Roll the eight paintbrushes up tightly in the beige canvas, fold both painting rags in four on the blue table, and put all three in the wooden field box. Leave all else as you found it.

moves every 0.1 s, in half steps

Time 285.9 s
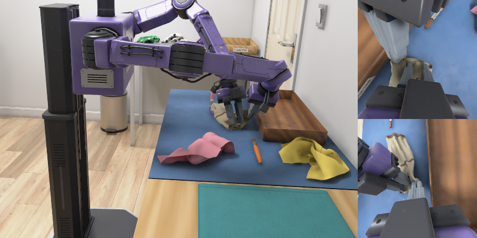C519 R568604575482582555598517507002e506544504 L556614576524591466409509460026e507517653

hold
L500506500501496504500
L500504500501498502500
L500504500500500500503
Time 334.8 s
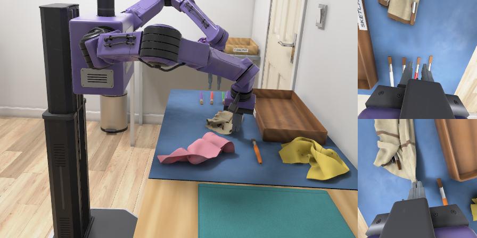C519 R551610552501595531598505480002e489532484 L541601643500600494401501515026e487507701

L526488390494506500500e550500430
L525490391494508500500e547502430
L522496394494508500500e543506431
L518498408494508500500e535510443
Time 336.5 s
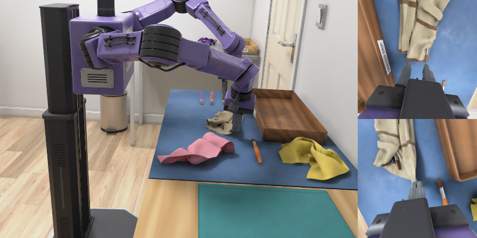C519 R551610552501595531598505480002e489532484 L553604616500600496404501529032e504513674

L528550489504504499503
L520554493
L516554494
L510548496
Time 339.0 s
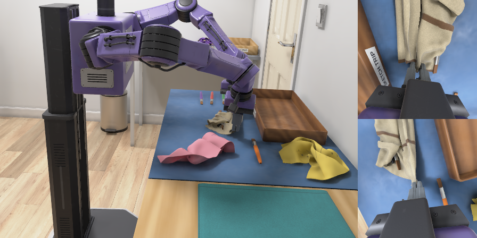C519 R551610552501595531598505480002e489532484 L556618614501600500405501532014e508521669

L496500501
L497500500500500500497
hold
L500502500500500500497
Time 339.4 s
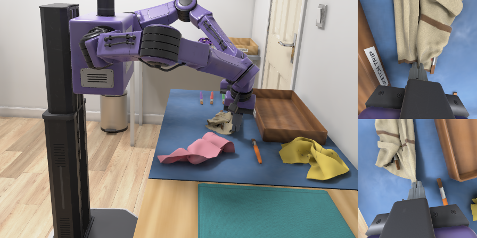C519 R551610552501595531598505480002e489532484 L556618614501600500405501531004e508521670

hold
hold
L500496500500500500504
L498488501498498501500
L497474503498496501500
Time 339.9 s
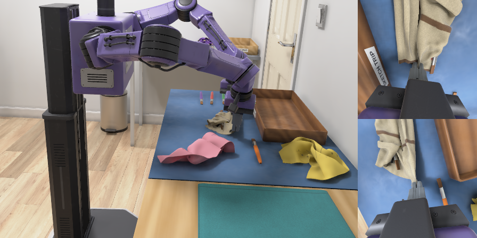C519 R551610552501595531598505480002e489532484 L556617614501600499405501531004e508520670

L493460504497494503500
L487450506495492504500
L478446508495490504500
L468448509495490507500
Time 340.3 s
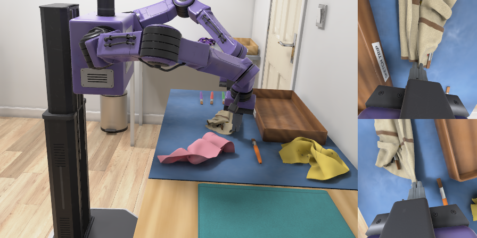C519 R551610552501595531598506480002e489532484 L554610615499600497404500527004e506516673

L463454509495490507500
L454462508495490507500
L450468509494488505500
L443476510494488505500e475476538
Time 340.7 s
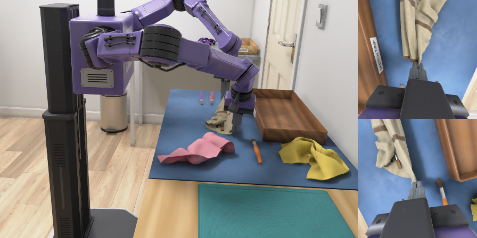C519 R551610552501595531598506480002e489532484 L547603616497600494402498521004e501510678

L440482510494490505500
L440490510495490507500
L438498509495490507500
L438506509495490507500
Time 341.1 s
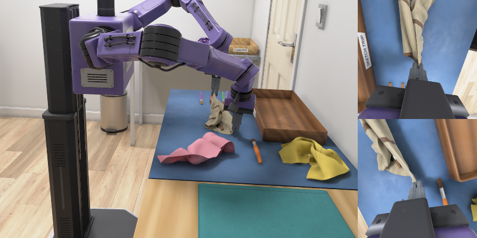C519 R551610552501595531598506480002e489532484 L537601618495599490401496515004e497506683

L438512509497490505500
L444516509497490505500
L450520509497492505500
L461518507498494504500
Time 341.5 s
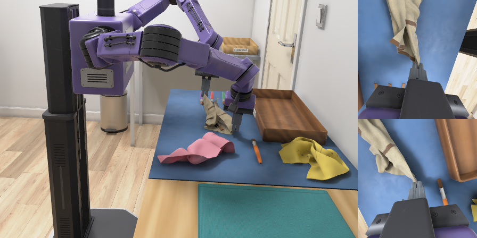C519 R551610552501595531598506480002e489532484 L527603619493599487401494510004e494504687

L476514503
L487508501
L494504500
hold
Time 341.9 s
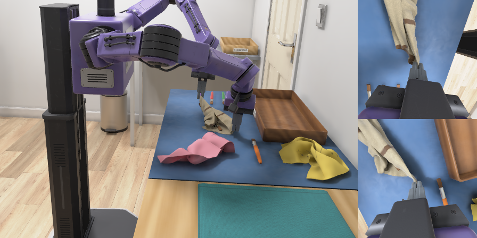C519 R551610552501595531598506480002e489532484 L524605619492599486401493508004e494504687

hold
hold
hold
hold
R504500505499498498500 L494500502498500501500
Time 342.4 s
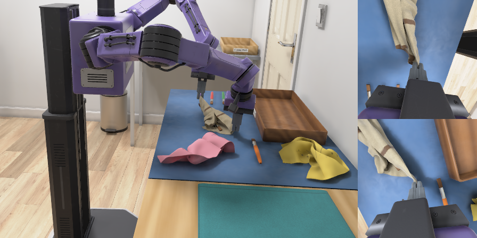C519 R551610552501595531598506480002e489532484 L524605619492599486401493508004e494504687

R508500509499496496500 L488502505498502501500e498506513
R517502520496490493500 L477504507498504501500e495506515
R523502530496486490500 L468506509500506503500
R530504538494484487500 L464510510500508503500
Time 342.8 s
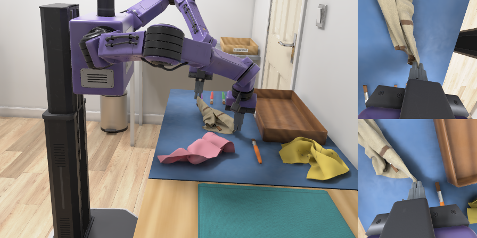C519 R553610555503595530599502485002e492532486 L521606620491599486401492510004e493505689

R534506539494484487500 L462514512500508503500
R535508541494484487500 L462516512500508503500
R535510541494482487500 L463518509500506503500
R533512538494482487500 L463520509500506503500
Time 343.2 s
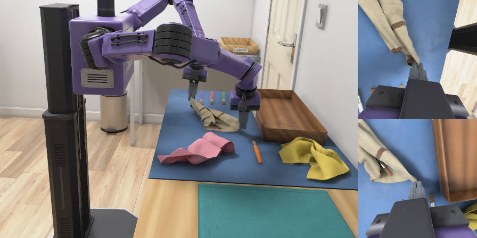C519 R559612561506596527600495495002e497532493 L515608621489598486401491515004e492505691

R529514533494482484500 L465524509500506503500
R524516527495484486500 L470528508500508503500
R518516521495484486500 L474530507500510503500
R512514514495488488500 L481526506
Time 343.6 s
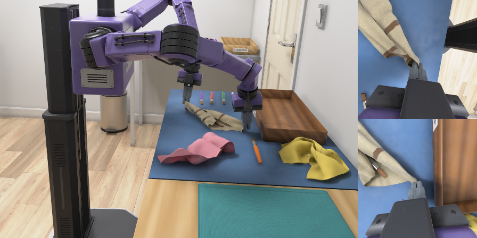C519 R563614566511596525599488504002e501533497 L510612622487598486402490518004e493506691

R508510506495490491500 L487520503500506500500
L494512502500504500500
L496506501
hold
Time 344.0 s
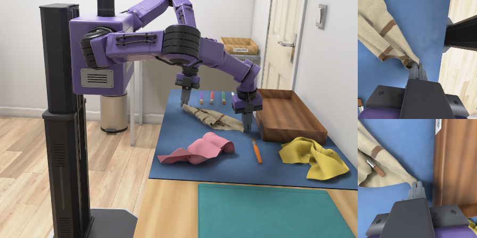C519 R564616568514596523598483510002e502533499 L508615623487598486403490521004e494507691

hold
R500500497
hold
R500500497500500500510 L498500501501500502510
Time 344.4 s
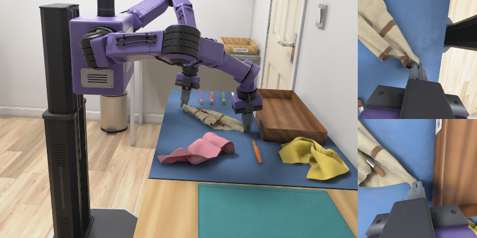C519 R564616568514596523598483511002e502533499 L508615623487598486403490521004e494507691

R500500500500500500508 L502500499501500502506
R498500501500502500515 L503500497501500502513
hold
hold
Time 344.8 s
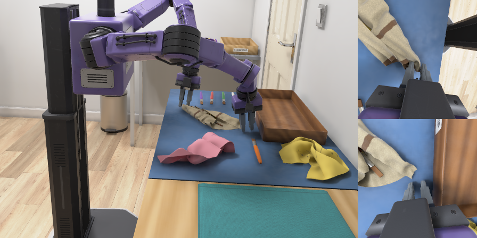C519 R564616568514596523598483510020e502533499 L508616623486598487403489521020e494507690

hold
R498496501 L502498499
R496486501500496500500 L502488499499496498500
R491472502500492500503e495496491 L506474498499488498503e488490511
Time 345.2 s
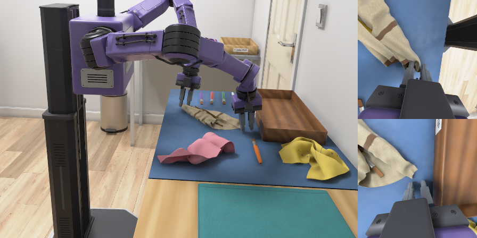C519 R564615568514596523598483510020e502532499 L509615623486598486403489521020e494507690

R477456507500488503500 L519456491500478497500e481480511
R461446513500486503500 L536444487500472497500e480476504
R446446518498484504500 L554444480500468497500
R435454520498484504503 L567448476499466496504
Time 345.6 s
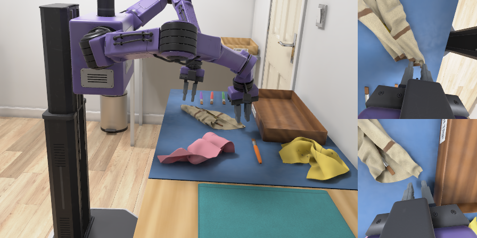C519 R559608569511596524597484516023e499530496 L512608621490598485401491509023e491503691

R426462522500482506500 L574460473499464496500
R422470523500482506503 L574470473499464496500
R420478524500480506500 L568482475500464497500
R422486526500480506500e489490491 L558492479500466497503
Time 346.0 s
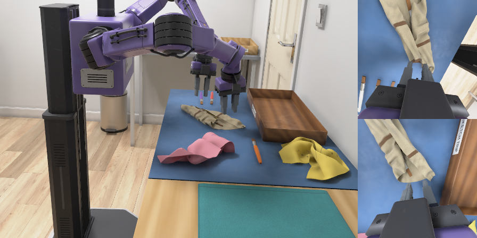C519 R546602573506597524595487528029e496525493 L526601616496598483401493486027e492501686

R438494520500482506500e495498494 L539500487500470497500
R458502513498484504500e500506497 L522504492499478496500
Re502506499 L509502498500486497500
R493502504500494503500 L502502499499494498500
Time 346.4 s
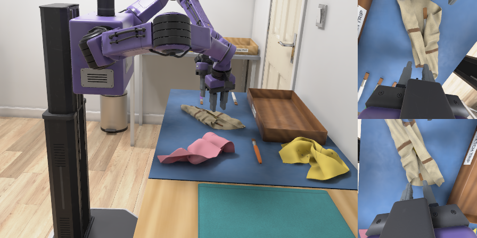C519 R537601576502597524592489537029e496525493 L531601614500598483404495471030e493500682

L500500500
R500500500
hold
hold
R498502504497498500500
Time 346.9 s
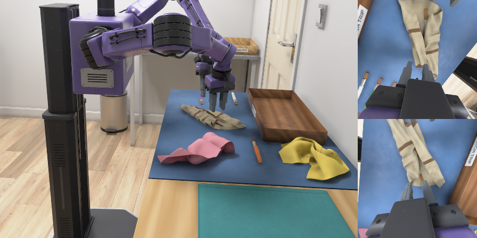C519 R537601576501597524592490538029e496526493 L531601614500598482405495471030e493500682

R499506508492496499503
R499512517487492498500
R499518520483490499500
R496526522483490499500
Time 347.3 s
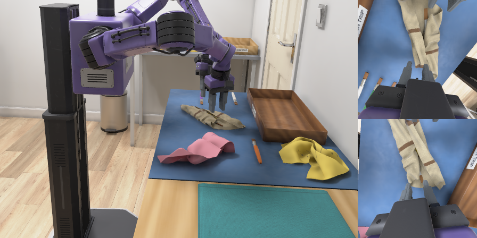C519 R537603578500598518590492542032e499524497 L531601614500598482405495471030e493500682

R496534520483490499500
R494542518489492499500
R496548514
R496546511
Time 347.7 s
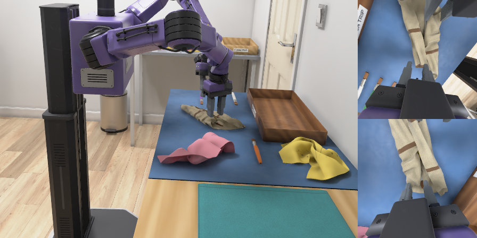C519 R536610581500599511588495547032e503525504 L531601615500598482405495471030e493500682

R498538504
R500522503
R498512501
R498504501
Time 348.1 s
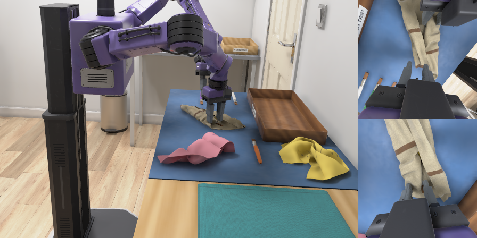C519 R536615582500599511588495547032e504527506 L531601614500598482405495471030e493500682

hold
hold
hold
hold
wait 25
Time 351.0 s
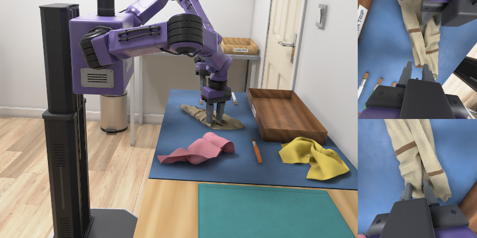C519 R536615582500599511588495547032e504527506 L531601614500598482405495471030e493500682

hold
hold
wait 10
R500502503499500498497
R500506506499500498495
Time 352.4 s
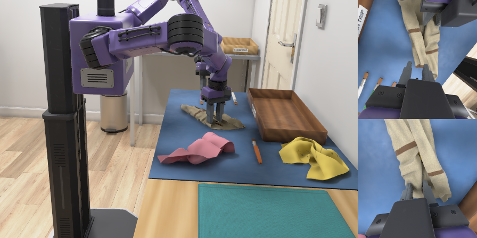C519 R536615582500599511588495547027e504527506 L531601614500598482405495471030e493500682

R500506506500500500495
R500504503500500500495
hold
hold
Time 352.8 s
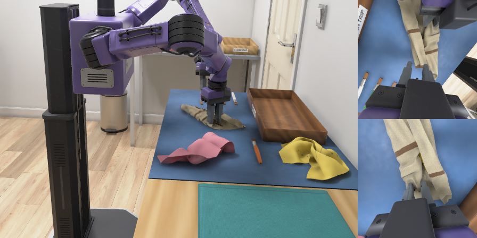C519 R536616583500599510588495547022e505527507 L531601614500598482405495471030e493500682

R500500500500500500495
hold
R500500500500500500497
hold
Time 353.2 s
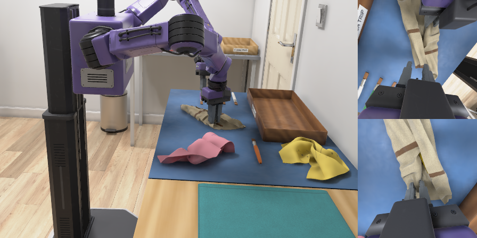C519 R536616583500599510588495547014e505527507 L531601615500598482405495471030e493500682

hold
hold
R500498500500500500495
hold
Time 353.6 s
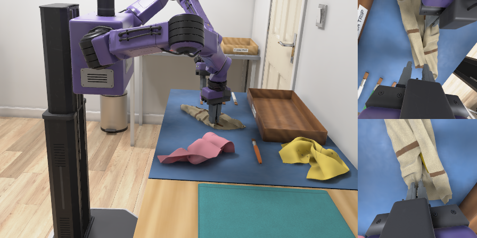C519 R536616583500599510588495547008e505527507 L531601614500598482405495471030e493500682

hold
R500500500
hold
hold
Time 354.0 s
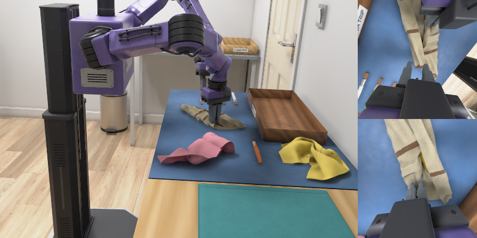C519 R536615583500599510588495547008e505527507 L531601614500598482405495471030e493500682

hold
hold
hold
hold
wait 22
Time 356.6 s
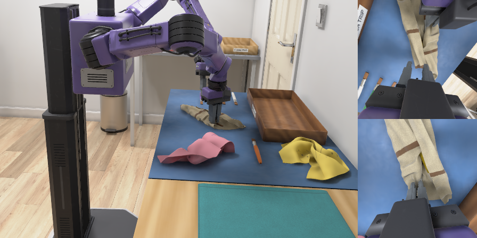C519 R536616583500599510588495547008e505527507 L531601614500598482405495471030e493500682

hold
hold
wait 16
R500500500500500500497
hold
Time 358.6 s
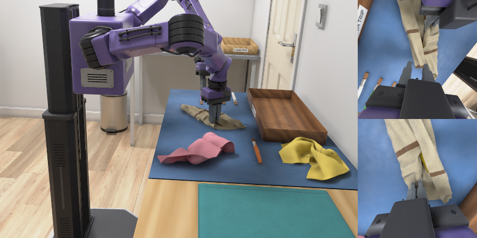C519 R536616583500599510588495547004e505527507 L531601614500598482405495471030e493500682

hold
hold
R500500500500500500497
hold
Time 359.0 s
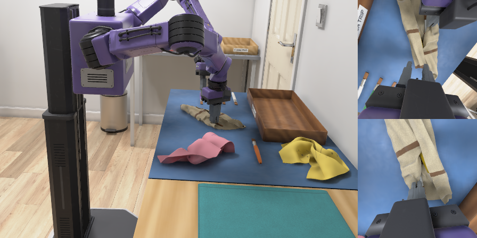C519 R536616583500599510588495547003e505527507 L531601614500598482405495471030e493500682

hold
R500500500500500500504
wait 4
R499494498500502500500
R497486497501504502500
